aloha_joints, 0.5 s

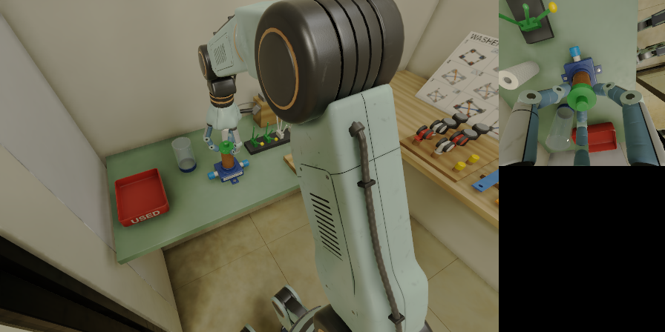R joints 16 16 90 3 63 -138, 475 -129 119, -1 0 -100, -52 86 0, 41, tips 0 -28 147, 24 14 147, -25 15 147. Torso joints 153. Camera 42 158 583, 51 -45 -73, -66 -75 0
[0.271, 0.285, 1.568, 0.060, 1.104, -2.409, 0.29, 0.000, -0.028, 0.147, 0.024, 0.014, 0.147, -0.025, 0.015, 0.147, 0.153]

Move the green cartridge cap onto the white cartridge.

[0.285, 0.328, 1.497, 0.085, 1.181, -2.431, 0.18, 0.000, -0.015, 0.141, 0.008, 0.005, 0.139, -0.008, 0.004, 0.139, 0.153]
